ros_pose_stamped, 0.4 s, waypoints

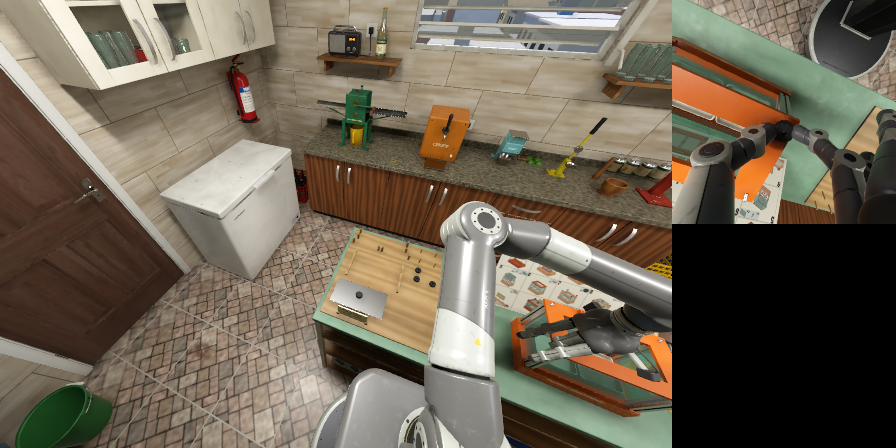R 419 -365 237, -1 2 -100, -32 95 2, 17, tips 0 -22 175, 30 114 165, 0 19 177, -30 112 168. Base. Camera 16 184 935, 66 24 -72, 34 -94 0
pose: {position: {x: 0.4189, y: -0.3653, z: 0.2369}, orientation: {x: 0.161, y: -0.987, z: -0.011, w: 0.005}}
gripper: {position: 0.0172}
thumb: {thumb_x: 0.0000, thumb_y: -0.0216, thumb_z: 0.1752}
index: {index_x: 0.0303, index_y: 0.1140, index_z: 0.1654}
middle: {middle_x: 0.0000, middle_y: 0.0189, middle_z: 0.1775}
ring: {ring_x: -0.0303, ring_y: 0.1117, ring_z: 0.1676}
base: {forward: 0.0000, left: 0.0000, turn_left: 0.000}

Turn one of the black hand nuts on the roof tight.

pose: {position: {x: 0.4191, y: -0.3651, z: 0.2376}, orientation: {x: 0.099, y: -0.995, z: -0.011, w: 0.004}}
gripper: {position: 0.0024}
thumb: {thumb_x: 0.0000, thumb_y: 0.0024, thumb_z: 0.1642}
index: {index_x: 0.0303, index_y: 0.1020, index_z: 0.1735}
middle: {middle_x: 0.0000, middle_y: -0.0171, middle_z: 0.1585}
ring: {ring_x: -0.0303, ring_y: 0.1081, ring_z: 0.1702}
